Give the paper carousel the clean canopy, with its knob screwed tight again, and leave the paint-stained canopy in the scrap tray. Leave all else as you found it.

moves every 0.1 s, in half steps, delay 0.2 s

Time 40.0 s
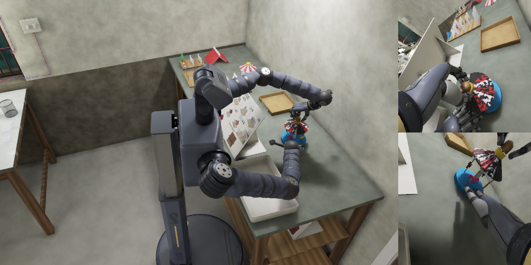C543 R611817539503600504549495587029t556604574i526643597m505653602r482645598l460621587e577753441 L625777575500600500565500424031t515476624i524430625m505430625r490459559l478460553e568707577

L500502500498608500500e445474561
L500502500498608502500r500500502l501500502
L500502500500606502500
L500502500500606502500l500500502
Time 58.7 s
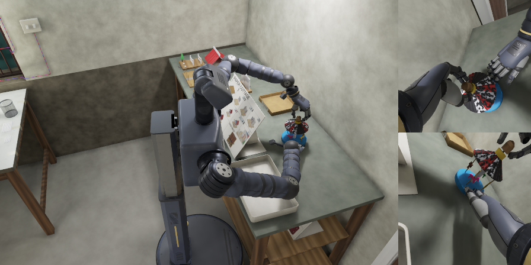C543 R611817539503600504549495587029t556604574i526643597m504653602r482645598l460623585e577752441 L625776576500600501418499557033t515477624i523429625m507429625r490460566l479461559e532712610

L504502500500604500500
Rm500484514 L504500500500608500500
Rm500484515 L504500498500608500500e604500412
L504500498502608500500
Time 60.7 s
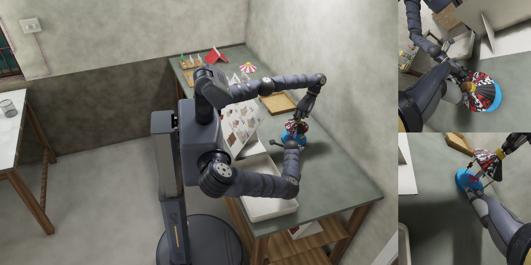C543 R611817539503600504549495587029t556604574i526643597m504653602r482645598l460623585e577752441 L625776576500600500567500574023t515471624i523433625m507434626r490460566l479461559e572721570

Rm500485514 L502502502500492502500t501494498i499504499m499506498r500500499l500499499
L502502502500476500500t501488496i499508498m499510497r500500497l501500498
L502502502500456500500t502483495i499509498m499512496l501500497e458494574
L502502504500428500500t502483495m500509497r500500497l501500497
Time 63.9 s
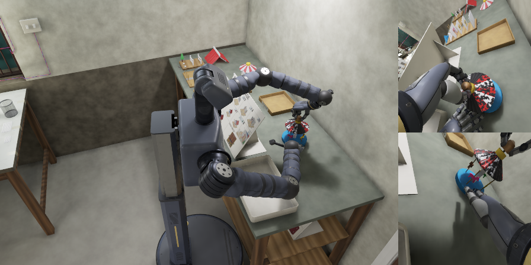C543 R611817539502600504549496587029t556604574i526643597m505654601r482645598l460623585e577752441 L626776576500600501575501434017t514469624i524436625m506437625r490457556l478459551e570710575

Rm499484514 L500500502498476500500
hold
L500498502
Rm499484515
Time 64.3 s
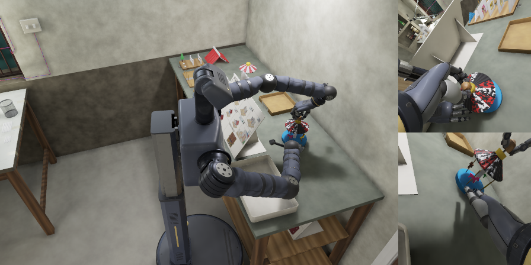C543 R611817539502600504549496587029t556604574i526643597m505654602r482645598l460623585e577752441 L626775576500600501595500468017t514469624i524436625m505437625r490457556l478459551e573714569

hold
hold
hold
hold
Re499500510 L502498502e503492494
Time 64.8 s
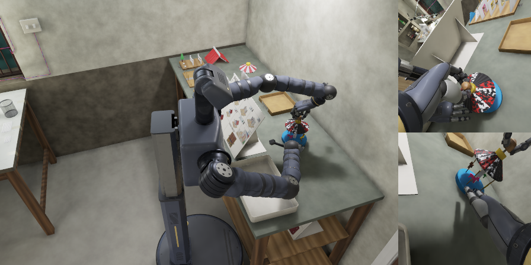C543 R611817539502600504549496587029t556604574i526643597m504654602r482645598l460623585e577752441 L626775576500600501595500468017t515469624i524436625m505437625r490457556l478459551e573714569

L502494502498502502500
R501512492 L500486500498508502500
R501508492 L500480500500512500500
R499500492 L502470500500518500500i498508497
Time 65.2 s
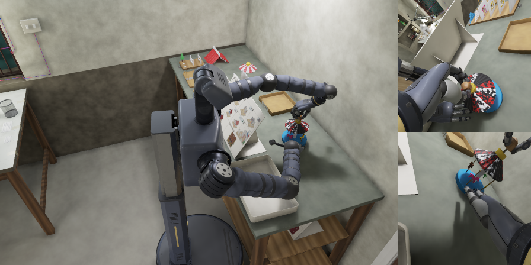C543 R611817539502600504549496587029t556604574i526643597m504654602r482645598l460623585e577752441 L626774576500600501594501467017t515468624i524436625m505437625r490457556l478459551e573712568

R499492488 L502460500498522500500e493462511
R500480478m500486513 L502444498500522500500e491450507
R501470470 L500430498500520500500e490440503
R500458462498504504500m500499501 L500416498500516500500e491432493
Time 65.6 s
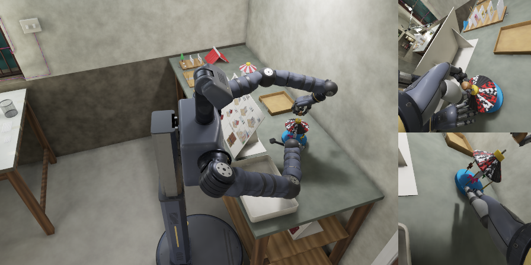C543 R611815538502600502549497587026t556604574i526643597m504647608r482645598l460623585e577751440 L626767576500600500589500454017t515468624i524435625m505437625r490457556l478459551e572707571

R501446454498506502500m500509492 L498408498500512500500e490426485
R502436442498512500500m500511490 L498412498500510502500e491430475
R503424434500520500500m501509492 L498424500500508502500e491440473
R504412426500526502500m501506493 L500446500500504500500e492458479
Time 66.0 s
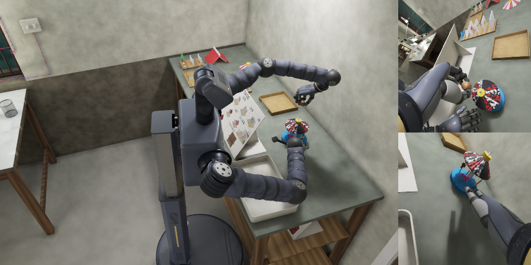C543 R611805529500600500552500585025t556604574i526643597m504645611r482645598l460623585e581748432 L626749576500600501583500444017t516468624i524435625m505437625r490457556l478459551e569693570

R506406422498530502500m500503496 L500466500e495474485
R506406418498534502500m500502497 L500484502
R505414414500534502500m500503496 Lt501484495
R506432402500534500500m500503496 L500500500500502500500
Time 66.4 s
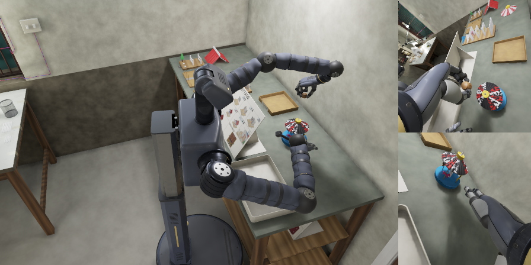C543 R612787513500600500568500573028t556604574i526643597m504651606r482645598l460623585e584740417 L626738576500600500581501442017t516468624i524435625m505437625r490457556l478459551e568683565

R509450392498534500500e486482418
R510472382498536502500
R509490374500536502500
R509498370500534502500
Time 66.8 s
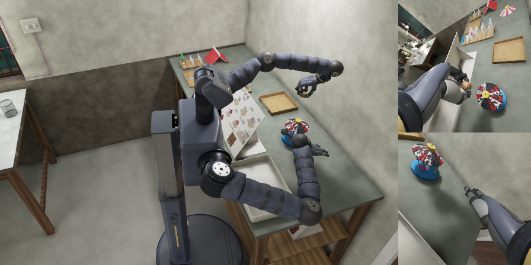C543 R613773492501600500584499553028t556604574i526643597m504651606r482645598l460623585e583734400 L626738576500600500581501441017t515468624i524435625m505437625r490457556l478459551e568682565

R507502370498534502500
R507502370498534500500 Lt500484495
R509500370500534500500
R509500370500534500500
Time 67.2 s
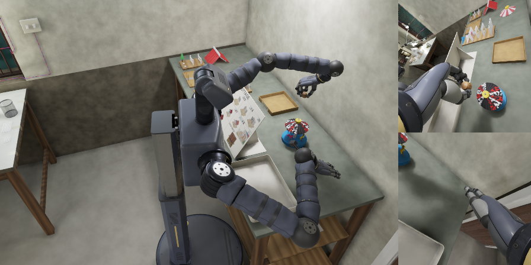C543 R615773464500600500595500530028t556604574i526643597m504651606r482645598l460623585e575732380 L626738576500600500581501441017t515468624i524435625m505437625r490457556l478459551e568683565

R509500370498534502500
R509500370498534502500
R509500372500534500500
R507500372500534500500
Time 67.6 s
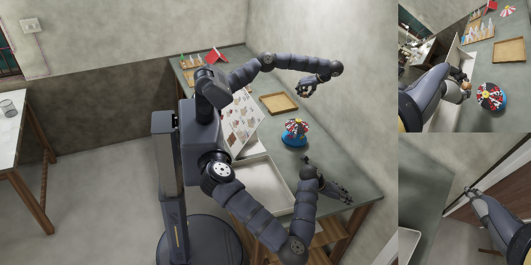C543 R617773436500600500600500505028t556604574i526643597m504651606r482645598l460623585e561729363 L626738576500600500581501441017t515468624i524436625m505437625r490457556l478459551e568683565

R507496372500532500500
R509486374498528500500
R509476378498524500500
R507468396500518500500
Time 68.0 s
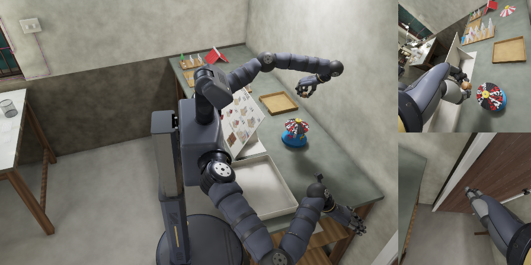C543 R619772409500600501598500480028t556604574i526643597m504651606r482645598l460623585e545725351 L626738576500600500581501441017t515468624i524436625m505437625r490457556l478459551e568683565

R505464414500512500500
R504466440
R502476464
R502488484
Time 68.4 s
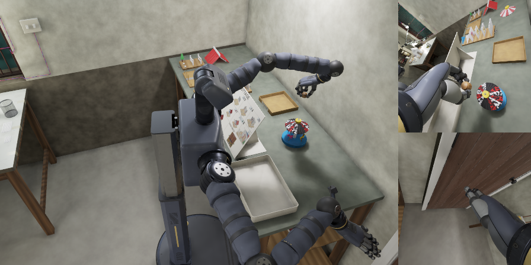C543 R620765387500600500595500469028t556604574i526643597m504651606r482645598l460623585e534720345 L626738576500600500581501441017t515468624i524436625m505437625r490457556l478459551e568683565

R500496496
hold
hold
R500500500
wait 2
Lt500484495i498509498m501508498
hold
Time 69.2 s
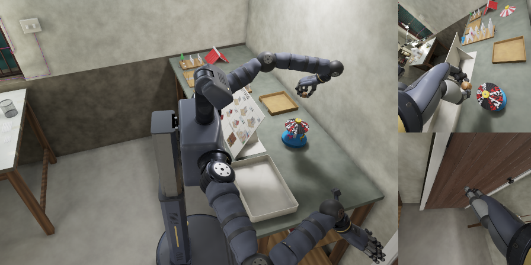C543 R621763384500600500595500469028t556604574i526643597m504651606r482645598l460623585e531719344 L626738576500600500581501441017t515468624i524436625m505437625r490457556l478459551e568683565

L498500498
hold
hold
hold
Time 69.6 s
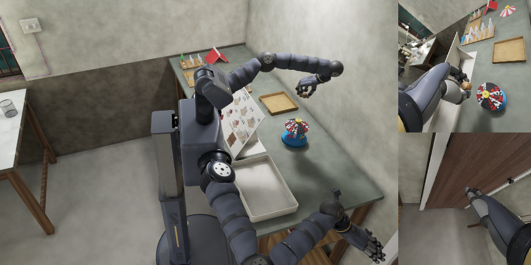C543 R621763384500600500595500469028t556604574i526643597m504651606r482645598l460623585e531719344 L626738576500600501581501441017t514468624i523436625m506437626r490457556l478459551e568682565

R498500500500502500500 B500500503
B500500508
B500500516
B500500525
R502498502 B500500534
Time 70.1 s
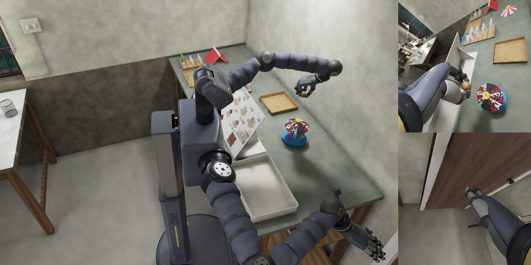C543 R622763386500600500595500469028t556604574i526643597m504651606r482645598l460623585e532719344 L624738578500600501582501442017t514468624i523436625m506437626r490457556l478459551e567682566

L499500504 B500500541
B500500548
R500500502 L498500502 B500500554
B500500561
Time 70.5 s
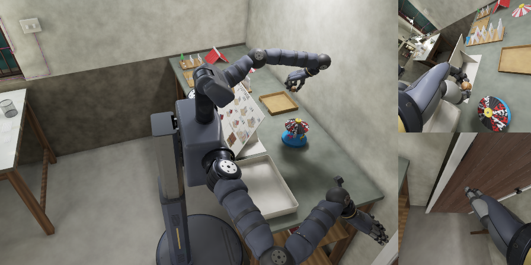C543 R631763401500600500598500480028t556604574i526643597m504651606r482645598l460623585e545719349 L613738592499600500587501451017t514468624i523436625m506437626r490457556l478459551e558682573

R499500504 L498500501 B500500566
B500500571
R499498502500498500500 Lt502484495m500509496 B500500575
B500500579
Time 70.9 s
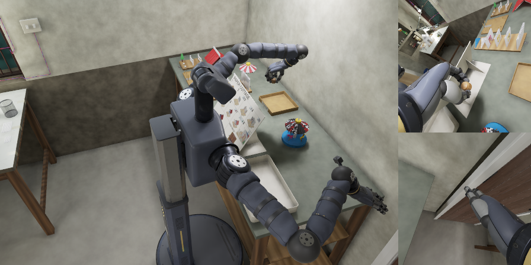C543 R642763430500600500600500498028t556604574i526643597m504651606r482645598l460623585e567719362 L589738614499600500595501468017t514468624i523436625m506437626r490457556l478459551e540682585

L497498501 B500500581
L497498501500498500500 B500500583
R499500502 B500500584
B500500584
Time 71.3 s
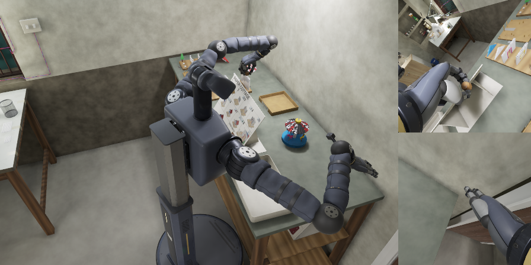C543 R649763469500600500597500523028t556604574i526643597m504651606r482645598l460623585e591719384 L554738635499600500600501492017t514468624i523436625m506437626r490457556l478459551e513682595

B500500583
B500500581
B500500579
B500500575
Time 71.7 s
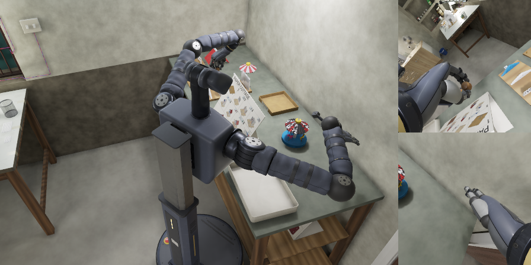C543 R646763510500600500589500546028t556604574i526643597m504651606r482645598l460623585e611719414 L512738647499600500598501517017t514468624i523436625m506437626r490457556l478459551e483682598

B500500570
R501500497 B500500565
L502500499 B500500560
B500500554
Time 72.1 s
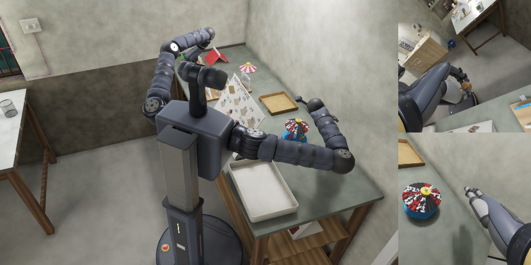C543 R635763544500600500577500564028t556604574i526643597m504651606r482645598l460623585e622719444 L474738649500600500592501539017t514468624i523436625m506437626r490457556l478459551e456682595

B500500546
L502498499 B500500538
R501500497 B500500531
B500500523
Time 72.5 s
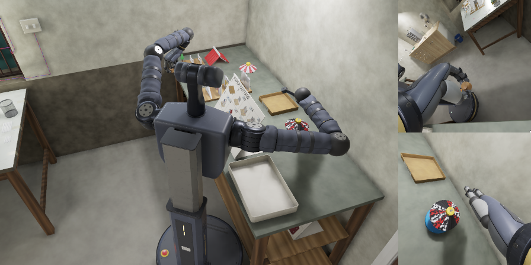C543 R623763567500600500566500575028t556604574i526643597m504651606r482645598l460623585e625719466 L448738646500600500585500552017t514468624i523436625m506437626r490457556l478459551e437682589

L502500499500502500500 B500500515
R503498497500502500500 L504500501
hold
R501500498
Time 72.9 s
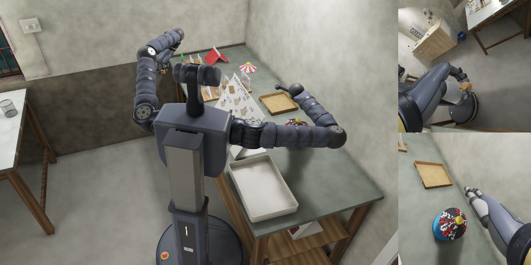C543 R617763575500600500561500579028t556604574i526643597m504651606r482645598l460623585e626719477 L438738643500600500582500557017t514468624i523436625m506437626r490457556l478459551e429682585

hold
R498500500
hold
hold
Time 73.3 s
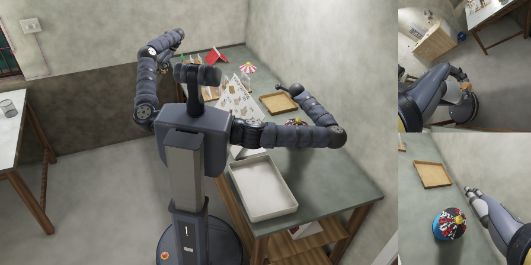C543 R618763574500600500562500579028t556604574i526643597m504651606r482645598l460623585e626719477 L439738643500600500582501557017t514468624i523436625m506437626r490457556l478459551e430683585

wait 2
Rt509494503i500496504m500502497
Rt522470519i498486514m500495504r501495505l500499501
Rt515441537i496478520m500475516r503487512l502498504
Rt483417545i495471520m500466516r504471520l506490511
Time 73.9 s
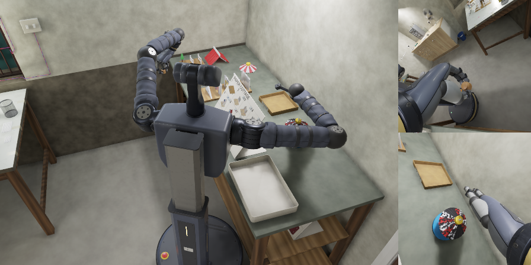C543 R618763574500600500562500579028t558603575i526642598m504650606r482645598l460623585e626719477 L439738643500600500582501557017t514468624i523436625m506437626r490457556l478459551e430683585

Rt445414532i497480513m499468511r504476515l510483515
Rt446441512i498485507r502484509l508488511
Rt469469499m500491501r501488505
Rt491488497l502499501
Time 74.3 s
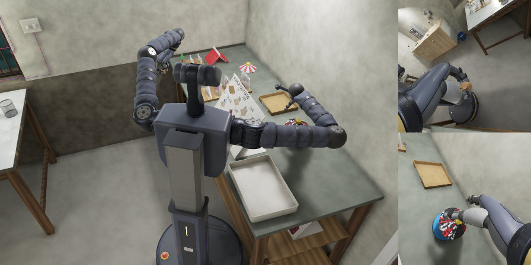C543 R618763574500600500562500579080t552519624i522613621m504616624r486619617l467613596e626719477 L439738643500600500582501557017t514468624i523436625m506437626r490457556l478459551e430683585

Rt493503500i500497501m500494500r500491502l502495503
R504502501t494513501i500490500m500487500r500486500l502489506
R509506502t496508501l501490506
R515512503500502500500t499505500i501493499m500489500r500489500
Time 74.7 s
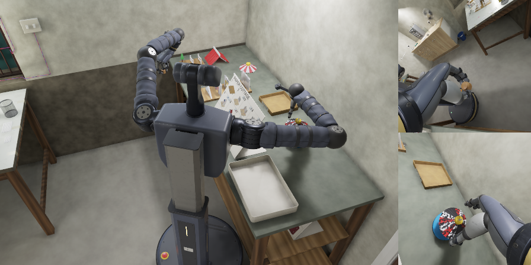C543 R618763574500600500562500579096t519490624i520601626m504606625r487607622l471606601e626719477 L439738643500600500582501557017t514468624i523436625m506437626r490457556l478459551e430683585

R520516505t500504500m500495500r500495500l500495502
R522518507500502500500t500503500m500499500
R522518507500504500500t500513501i500494501m500498500l500498501
R517514504t500502500i500499500m500499500
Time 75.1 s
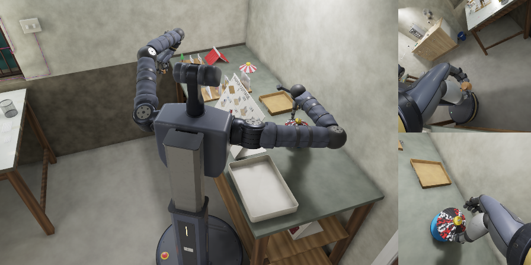C543 R621765575500600500563500578076t515500625i521591625m504592625r487592622l472595607e626719477 L439738643500600500582500557017t514468624i523436625m506437626r490457556l478459551e430683585

R513508503t500508500i500496500m500497500
R506504501t500495499i500503499m500500499
Rm500501500
R500500500m500501500
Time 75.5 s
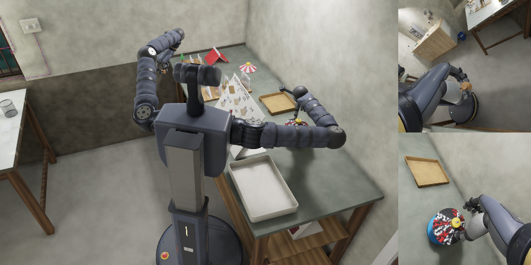C543 R625768576500600500564500577067t515507625i521588626m504591625r487592622l472593608e626720477 L439738643500600500582501557017t514468624i523436625m506437626r490457556l478459551e430683585

hold
hold
R500504500t500504500i500495500m500497500r500496500l500497501
R500508500t500506500i500494500m500495500r500495500l500496501
R500518498i500494500m500495500r500495500l500496501
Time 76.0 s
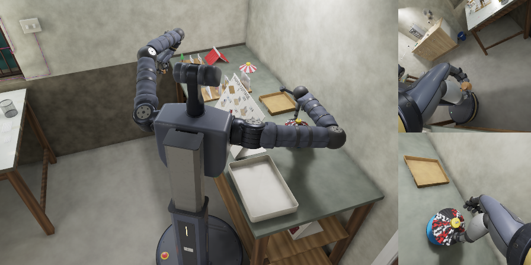C543 R625768576500600500564500577072t515503624i521591625m504591625r487592622l472593608e626720477 L439738643500600500582501557017t514468624i523436625m506437626r490457556l478459551e430683585

R500524498t500505500i500494500m500495500r500495500l500494500
R500530500t500505500i500494500m500495500r500495500l500494500
R500534500t500505500i500494500m500495500r500495500l500495500
R500532500t500504500i500495500m500495500r500495500l500495500
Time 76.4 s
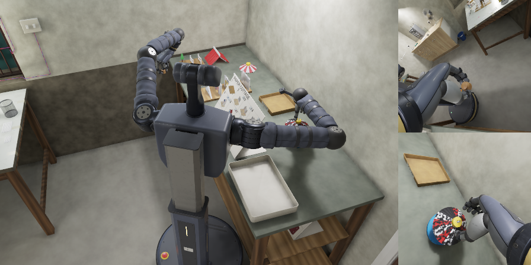C543 R625772576500600500564500577060t515509624i521583625m504585625r487585621l472587609e626721477 L439738643500600500582501557017t514468624i523436625m506437626r490457556l478459551e430683585

R500526498t500504500i500495500m500495500r500495500l500494500
R500520498t500504500i500496500m500495500r500495500l500495500 Lt503484495m500509495
R498514500t500504500i500496500m500495500r500495500l500495500
Rt500504500i500496500m500495500r500495500l500494500
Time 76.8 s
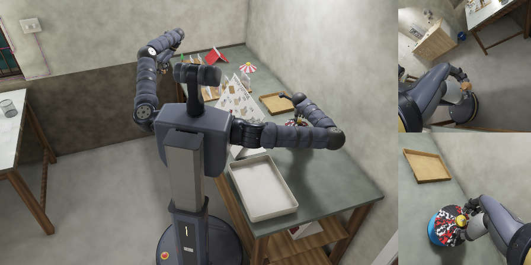C543 R625779576500600500564500577048t515515624i521576625m504579625r487579622l472579609e625722478 L439738643500600500582501557017t514468624i523436625m506437626r490457556l478459551e430683585

R500502500t500504500i500496500m500495500r500495500l500495500
Rt500504500i500496500m500495500r500495500l500495500
Rt500504500i500496500m500495500r500495500l500495500
Rt500504500i500496500m500495500r500495500l500495500 Lt500484495m500508497
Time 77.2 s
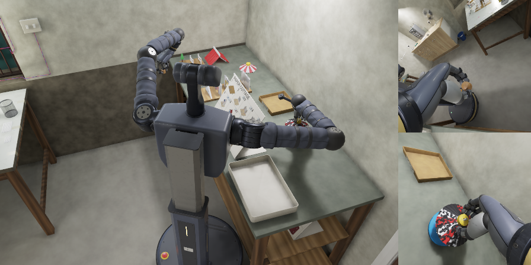C543 R625780576500600500564500577037t515520624i521571625m504573625r487573622l472572609e625722478 L439738643500600500582501557017t516469624i523436625m506437625r490457556l478459551e430683585

Rt500504500i500496500m500495500r500495500l500495500
Rt500504500i500496500m500495500r500495500l501495500
Rt500501500i499500500m500499500r500495500l501497500
R500498498t500506499i500498499m500499499
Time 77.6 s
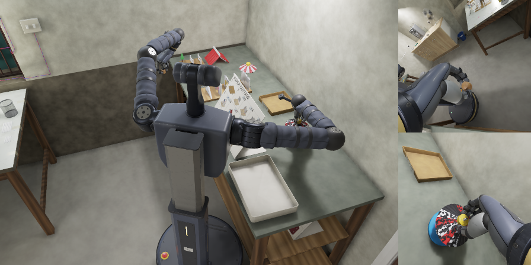C543 R625781576500600500564500577028t515524624i521567625m504567625r487566622l472566609e625722478 L439738643500600500582501557017t515469624i523436625m506437625r490457556l478459551e430683585

R500496498t501512497i500495498m500497498
R500490500t501514496i500493498m500496498
R500480500
R500470500t500513497i499492498m500494498r500499500l500499500
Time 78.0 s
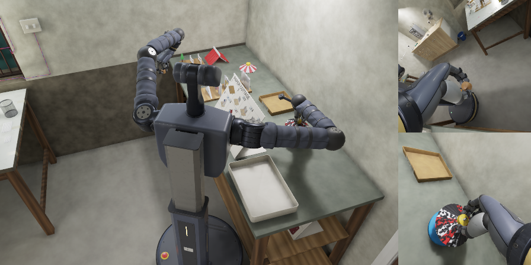C543 R625780576500600500564500577026t515525624i521566625m504567625r487561622l473563609e625722478 L439738643500600500582501557017t515469624i523436625m506437625r490457556l478459551e430683585

R498460500t500512497
R498448500
R500440500
R502438500
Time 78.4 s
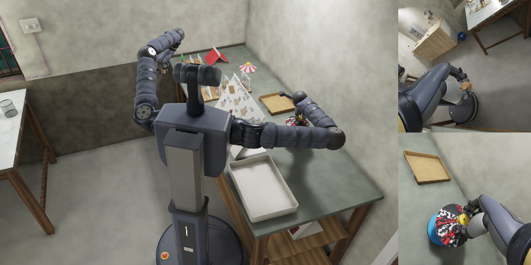C543 R625774576500600500564500577025t515526624i521566625m504567625r487561622l473562609e626721477 L439738643500600500582501557017t515469624i523436625m506437625r490457556l478459551e430683585

R500444500
R500458500
R500472500
R500486500
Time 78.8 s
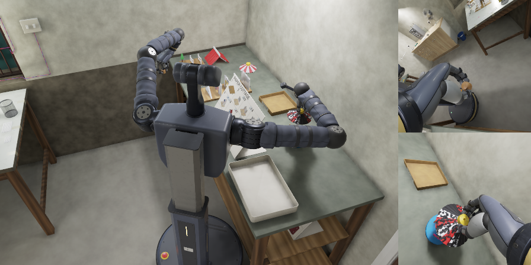C543 R625762576500600500564500577025t515526624i521566625m504567625r487560622l473562609e626719477 L439738643500600500582501557017t515469624i523436625m506437625r490457556l478459551e430683585

R500494500
hold
hold
R511498502 Lt499484495
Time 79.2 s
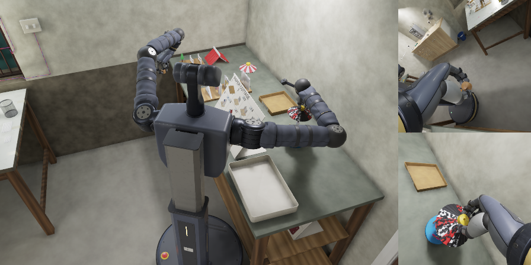C543 R625758576500600500564500577025t515526624i521566625m504567625r487560622l473562609e626719478 L439738643500600500582501557017t515469624i523436625m506437625r490457556l478459551e430683585

R523496503500502500500
R543494506
R558492511500502500500
R564492511500504500500
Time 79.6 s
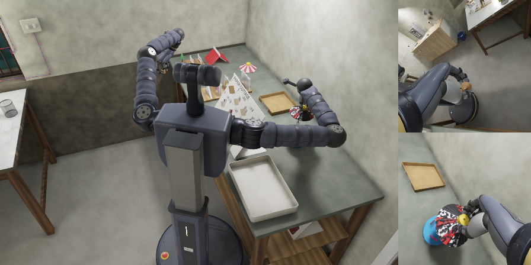C543 R628757577500600500564500576025t515526624i521566625m504566625r487560622l473562609e626719478 L439738643500600500582500557017t514469624i523436625m506437625r490457556l478459551e430683585

R564492509
R549492509
R530494505
R515496503
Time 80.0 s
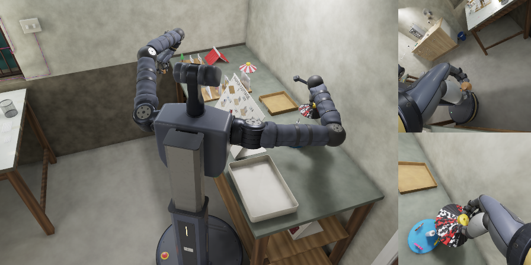C543 R642756579499600500566501575025t515526624i521566625m504567625r487560622l473562609e626719480 L439738643500600500582501557017t514469624i523436625m506437625r490457556l478459551e430683585

Lt502484495
hold
R500500498500502498500
hold
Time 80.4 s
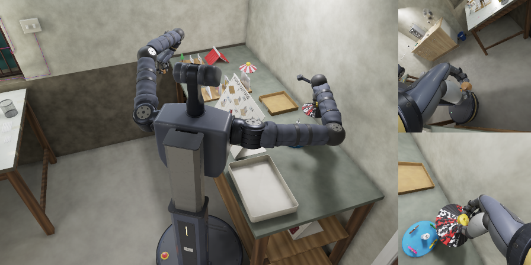C543 R645755580499600500566500575025t515526624i521566625m504567625r487560622l473562609e626719481 L439738643500600500582500557017t514469624i523436625m506437625r490457556l478459551e430683585

hold
B500500501
B500500508
B500500522
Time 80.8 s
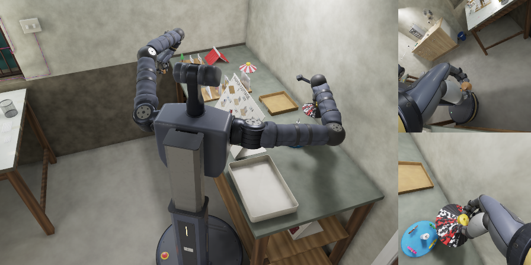C543 R645755579500600500566500575025t515526624i521566625m504567625r487560622l473562609e626719481 L439738643500600500582501557017t514469624i523436625m506437625r490457556l478459551e430683585

R497500503 B500500538
R493498506500498500500 L492502500 B500500552
B500500562
B500500569
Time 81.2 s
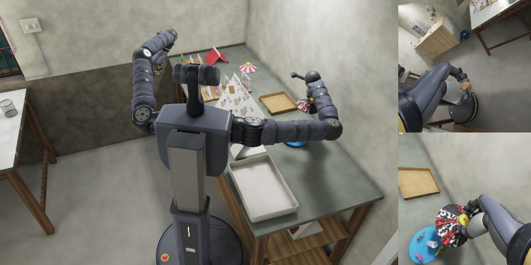C543 R637756592500600500560500580025t515526624i521566625m504566625r487560622l473562609e625719489 L427738639499600500578501563017t514469624i523436625m506437625r490457556l478459551e424683582

R498498500 B500500572
L500498498 B500500571
B500500566
B500500557
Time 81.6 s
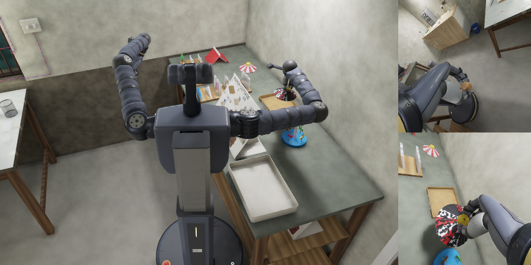C543 R609755621500600500542500591025t515526624i521566625m504566625r487560622l473562609e620719517 L394738624500600500563501577017t514469624i523436625m506437625r490457556l478459551e404682568

B500500546
R503500496 L504498501 B500500532
R505500497 B500500517
R509502498 L506498501 B505500500
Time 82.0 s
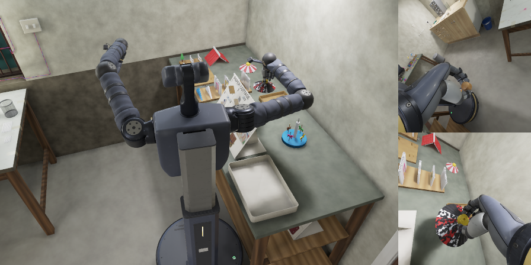C543 R584755639500600500527500596025t515526624i521566625m504566625r487560622l473562609e611719540 L371738607500600500550500587017t514469624i523436625m506437625r490457556l478459551e389682552

B517500483
B529499471
R500506508 L503506513 B532499469
R501506508 B523500479
